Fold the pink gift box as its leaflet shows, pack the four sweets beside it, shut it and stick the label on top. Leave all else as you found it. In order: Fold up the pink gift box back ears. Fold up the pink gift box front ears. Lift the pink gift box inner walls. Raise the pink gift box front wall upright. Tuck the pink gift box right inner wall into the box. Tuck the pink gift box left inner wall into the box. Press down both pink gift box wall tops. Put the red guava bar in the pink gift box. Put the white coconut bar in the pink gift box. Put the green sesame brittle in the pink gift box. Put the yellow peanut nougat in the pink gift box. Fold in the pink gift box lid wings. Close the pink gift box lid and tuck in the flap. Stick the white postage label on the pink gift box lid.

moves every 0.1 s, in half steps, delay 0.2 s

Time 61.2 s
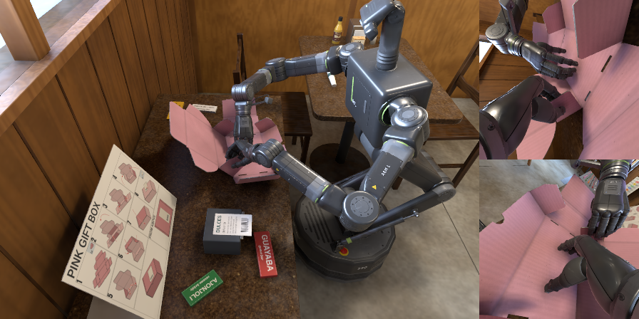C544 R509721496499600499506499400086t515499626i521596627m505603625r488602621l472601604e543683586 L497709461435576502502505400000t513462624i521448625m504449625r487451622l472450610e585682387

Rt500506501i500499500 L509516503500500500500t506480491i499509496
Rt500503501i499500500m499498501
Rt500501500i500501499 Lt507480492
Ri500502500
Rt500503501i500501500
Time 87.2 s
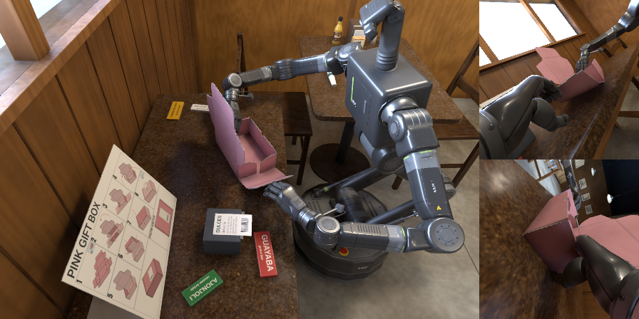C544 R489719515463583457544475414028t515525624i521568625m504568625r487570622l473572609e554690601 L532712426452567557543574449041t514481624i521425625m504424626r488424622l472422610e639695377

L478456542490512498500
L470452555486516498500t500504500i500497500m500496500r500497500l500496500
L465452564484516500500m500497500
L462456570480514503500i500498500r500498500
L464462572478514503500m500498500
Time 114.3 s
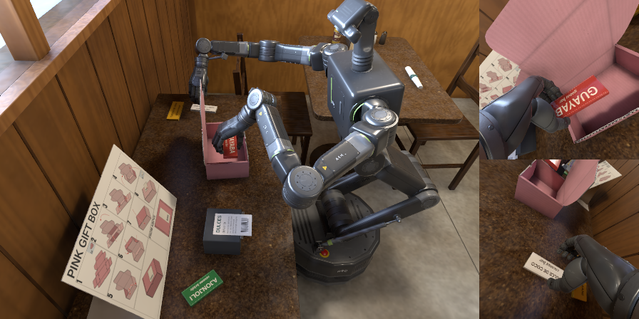C544 R459708567500600498483498401059t515510624i521584625m504584625r487584621l472586609e534670606 L491691467499600500600501504045t515487624i521427625m504427625r488427622l473430609e544665394

L487506555
L496500520
hold
hold
hold
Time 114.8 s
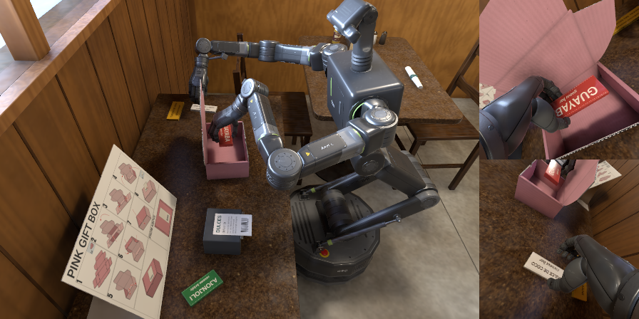C544 R459708568500600498483498401059t515510624i521584625m504584625r487584621l472586609e534670606 L487694483498600499600502508045t515487624i520427625m504427625r488427622l473430609e534665411

hold
hold
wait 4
L503498496
hold
hold
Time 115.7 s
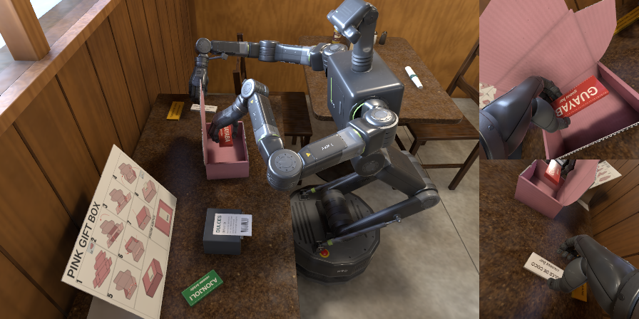C544 R459708568500600498483498401059t515510624i521584625m504584625r487584621l472586609e534670606 L487694483498600500600502507045t515487624i520427625m504427625r488427622l473430609e534665410

L502496498
hold
R502514498 L502518498
R502544498 L502558498
R502562500 L502590498
R502558500e501518494 L501598496e516550493
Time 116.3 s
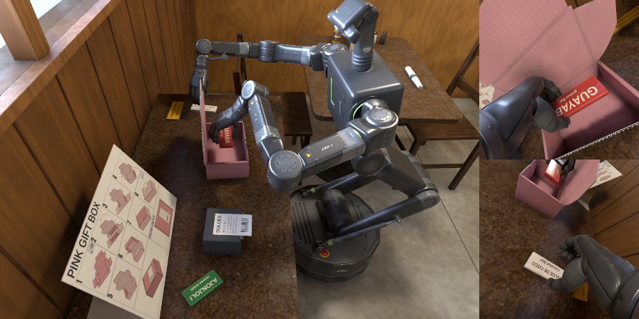C544 R459711568500600498483498401059t515510624i521584625m504584625r487584621l472586609e534670606 L487697482498600500600502507045t515487624i520427625m504427625r488427622l473430609e534666410

R502538498 L501590496e515542495
R504516499 L503570496t499480497m501506498r499501500e513534496
L504546499e508524500
R502502500 L502518498
hold
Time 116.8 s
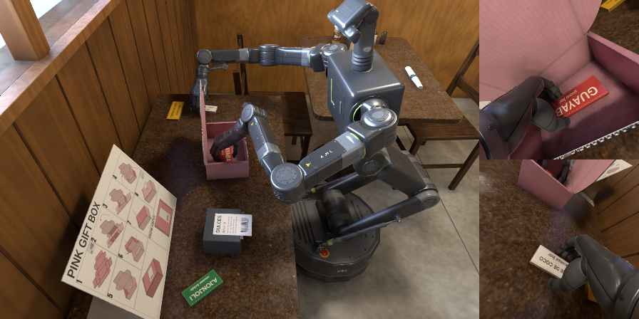C544 R459721568499600498483498401059t515510624i521584625m504584625r487584621l472586609e535674605 L487719482498600500600502507045t514487624i520427625m504427625r488427622l473430609e538677409

hold
Rt500507500i500494500m500494500r500494500l500495500 Lt500490499i500505499m500503499
Rt500513500i500489500m500489500r500489500l500490500 Lt500501500i500501500m500501500r500501500
Ri500488500m500488500r500488500l500489500 Li500499500m500499500r500499500l500499500
Rt500512500i500495500m500495500r500495500l500491500 Lt500502500i500498500m500498500r500498500l500498500
Rt500505500i500498500m500498500r500496500l500496500 L502500498t500502500i500498500m500497500r500497500l500497500
